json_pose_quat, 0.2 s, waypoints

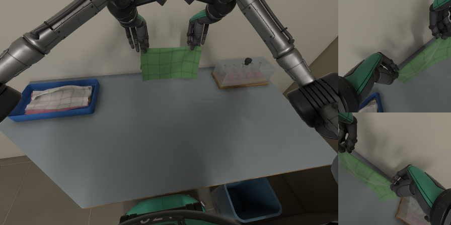R 636 -185 209, 0 8 -100, 99 14 1, 0, tips 17 43 123, 21 56 125, 3 48 125, -13 47 122, -28 50 110. L 633 0 208, -1 -9 -100, -99 15 -1, 0, tips 15 -43 122, 22 -56 126, 4 -56 125, -12 -49 122, -28 -51 109. Base. Head -9 46. Camera 131 -12 471, 60 -10 -80, -15 -99 2
{"right": {"position": [0.636, -0.185, 0.209], "rotation": [0.029, -0.656, -0.754, -0.030], "gripper": 0.000, "thumb": [0.017, 0.043, 0.123], "index": [0.021, 0.056, 0.125], "middle": [0.003, 0.048, 0.125], "ring": [-0.013, 0.047, 0.122], "little": [-0.028, 0.050, 0.110]}, "left": {"position": [0.633, 0.000, 0.208], "rotation": [0.031, 0.652, -0.757, 0.031], "gripper": 0.000, "thumb": [0.015, -0.043, 0.122], "index": [0.022, -0.056, 0.126], "middle": [0.004, -0.056, 0.125], "ring": [-0.012, -0.049, 0.122], "little": [-0.028, -0.051, 0.109]}, "base": [0.000, 0.000, 0.000], "head": [-0.150, 0.801]}

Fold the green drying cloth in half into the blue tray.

{"right": {"position": [0.639, -0.154, 0.213], "rotation": [0.028, -0.656, -0.754, -0.030], "thumb": [0.018, 0.062, 0.113], "index": [0.020, 0.045, 0.120], "middle": [0.005, 0.041, 0.121]}, "left": {"position": [0.637, 0.031, 0.213], "rotation": [0.031, 0.653, -0.756, 0.030], "thumb": [0.018, -0.063, 0.114], "index": [0.020, -0.040, 0.120], "middle": [0.004, -0.050, 0.122], "ring": [-0.012, -0.050, 0.122]}, "head": [-0.153, 0.801]}
